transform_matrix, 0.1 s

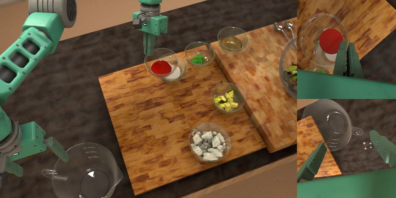R 422 -408 230, 11 10 -99, -7 -99 -10, 104. L 137 -34 137, 45 -23 -86, -81 -50 -30, 5. Camera 693 -210 862, -48 14 -87, 34 94 -3
right matrix: 0.992 -0.067 0.109 0.422 -0.077 -0.992 0.095 -0.408 0.102 -0.103 -0.989 0.230; gripper: 0.104
left matrix: 0.363 -0.814 0.454 0.137 -0.837 -0.498 -0.225 -0.034 0.409 -0.298 -0.862 0.137; gripper: 0.005

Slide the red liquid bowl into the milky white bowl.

right matrix: 0.992 -0.067 0.110 0.422 -0.077 -0.993 0.093 -0.409 0.103 -0.101 -0.990 0.231
left matrix: 0.426 -0.772 0.472 0.128 -0.810 -0.558 -0.182 -0.002 0.404 -0.305 -0.863 0.134; gripper: 0.000
